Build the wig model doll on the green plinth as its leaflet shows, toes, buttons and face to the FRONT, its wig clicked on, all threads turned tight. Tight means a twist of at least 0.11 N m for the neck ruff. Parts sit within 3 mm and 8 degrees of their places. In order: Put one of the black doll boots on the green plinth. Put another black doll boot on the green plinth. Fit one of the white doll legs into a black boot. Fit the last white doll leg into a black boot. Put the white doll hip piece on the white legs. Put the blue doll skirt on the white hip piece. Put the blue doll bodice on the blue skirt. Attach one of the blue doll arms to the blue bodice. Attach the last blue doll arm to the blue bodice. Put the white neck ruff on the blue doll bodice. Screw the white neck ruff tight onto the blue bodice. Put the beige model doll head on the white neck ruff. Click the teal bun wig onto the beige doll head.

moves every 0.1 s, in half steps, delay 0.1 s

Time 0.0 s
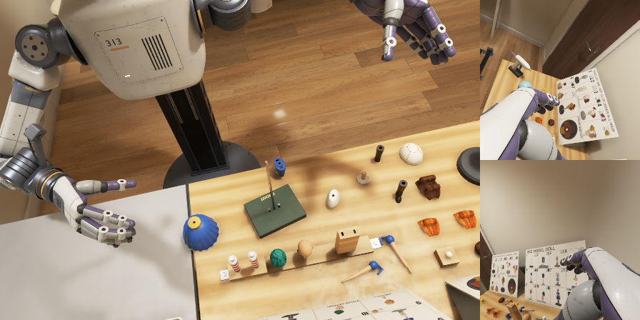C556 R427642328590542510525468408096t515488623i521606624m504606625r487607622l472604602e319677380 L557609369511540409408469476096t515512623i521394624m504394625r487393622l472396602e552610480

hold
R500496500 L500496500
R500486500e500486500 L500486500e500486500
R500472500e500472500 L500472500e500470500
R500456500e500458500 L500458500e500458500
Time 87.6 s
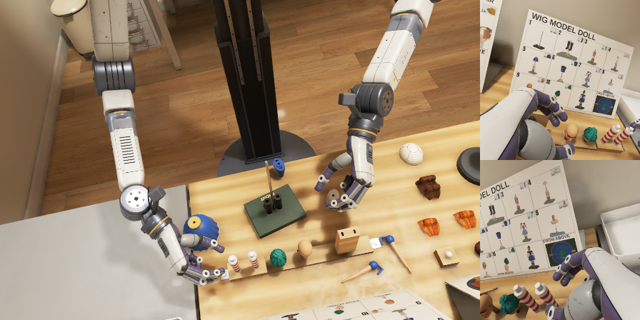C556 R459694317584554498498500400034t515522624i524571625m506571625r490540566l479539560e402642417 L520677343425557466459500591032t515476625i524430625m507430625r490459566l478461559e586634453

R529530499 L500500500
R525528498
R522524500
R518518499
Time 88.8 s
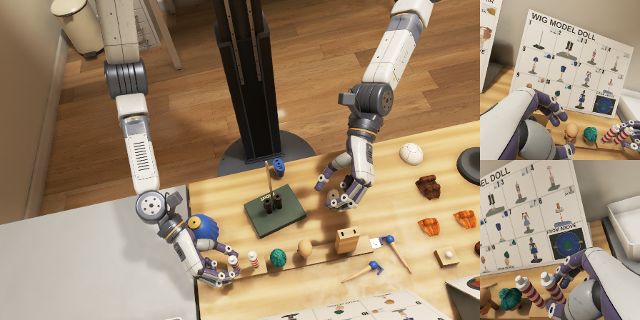C556 R466701316584554498498500400023t515528624i524566625m506565625r490540566l479539560e409644415 L520677343425557466459500591032t515476625i524430625m507430625r490459566l478461559e586634453

Rt500503500i500496500m500495500
Rt500503500i500495500m500495500
Rt500504500i500495500m500495500
Rt500501500i500495500m500499500
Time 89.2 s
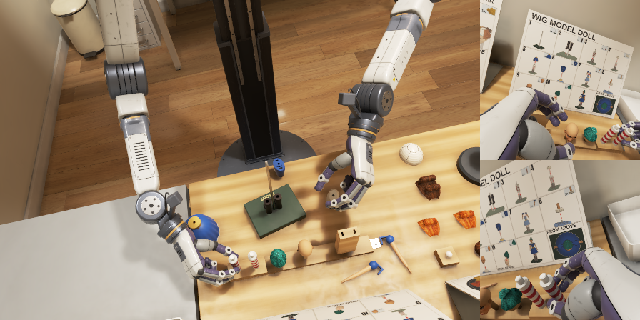C556 R466701316584554498498500400015t515530624i524561625m506560626r490540566l479539560e409644415 L520677343425557466459500591032t515476625i524430625m507430625r490459566l478461559e586634453

Ri500499500m500498499
Rt500505498i500499499m500497498l500500499
R500502500t501510498i499497499m500495498r500500497l500500497
R500498500t501513496i499495498m500494497
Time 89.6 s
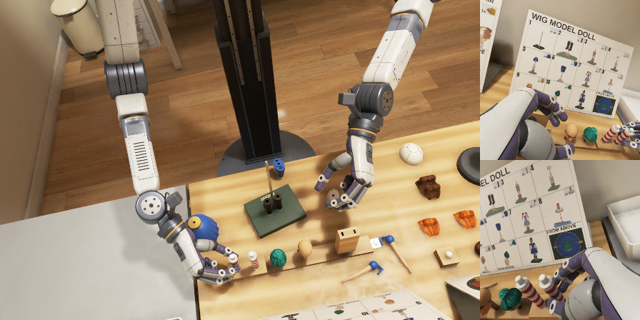C556 R465701316584554498498500400013t515531624i524560625m506559625r490540565l479539558e409644415 L520677343425557466459500591032t515476625i524430625m507430625r490459566l478461559e586634453

R500484500t501511497r500500497l501501497
R500470500t501511497i499494498m500493497r500500497l501501498
R500462500r500500497l501501498
R500464500m499494498r500500497l500500498
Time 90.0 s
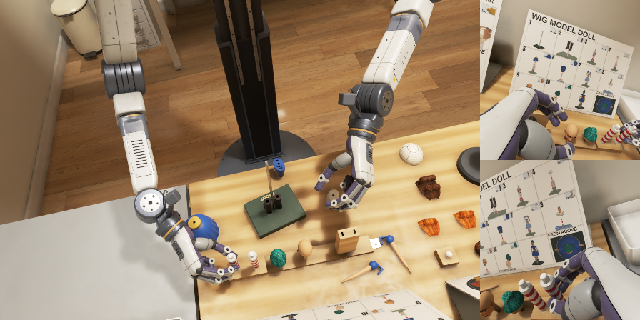C556 R466696316584554498498500400012t515532624i524559625m507559625r490540561l479540555e406643416 L520677343425557466459500591032t515476625i524430625m507430625r490459566l478461559e586634453

R500476500
Rr500501497l500500498
hold
hold
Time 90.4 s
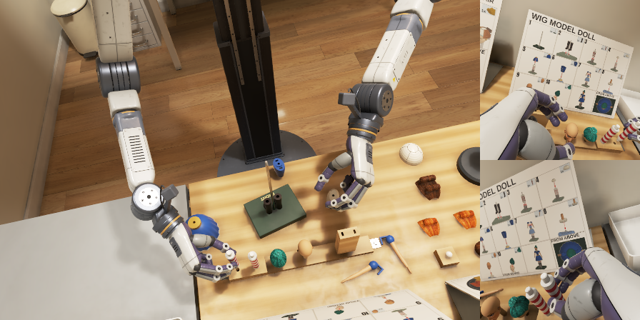C556 R466693316584554498498500400012t515532624i524559625m506559625r490541558l479540553e404643417 L520677343425557466459500591032t515476625i524430625m507430625r490459566l478461559e586634453

R507492517500496500500t501510498i499495499r499501499l500501498
R516482537500490500500t501509498i499496499m500495498
R529470561500486502500r500501499
R535460574500484502500t500508498r500501499
R541456586500482502500m500496499
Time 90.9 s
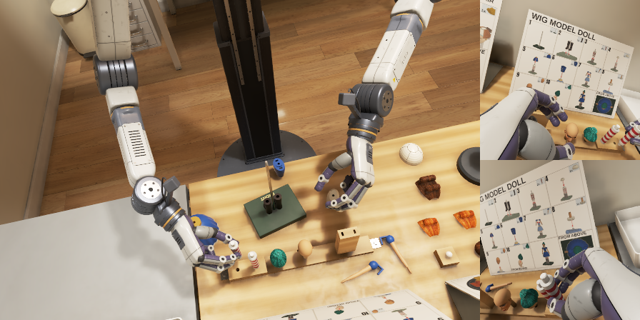C556 R469689324584555503504500400012t515532624i523560625m506559625r490542556l478541551e399643423 L520677343425557466459500591032t515476625i524430625m507430625r490459566l478461559e586634453

R541456588500480502500
R543456588500478502500
R541460584500480500500i500497499l500500501
R543476572500484500500
